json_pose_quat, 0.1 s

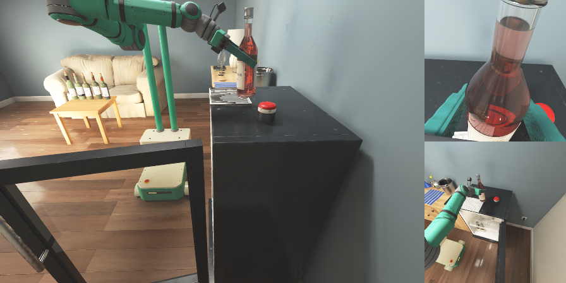R 455 574 1173, 13 84 -53, 99 -15 0, 74. Camera 1239 405 1298, -86 1 -52, 2 100 -1
{"arm": {"position": [0.455, 0.574, 1.173], "rotation": [0.316, -0.664, -0.571, -0.365], "gripper": 0.074}}

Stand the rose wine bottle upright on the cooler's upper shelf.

{"arm": {"position": [0.433, 0.514, 1.175], "rotation": [0.333, -0.636, -0.602, -0.350], "gripper": 0.064}}
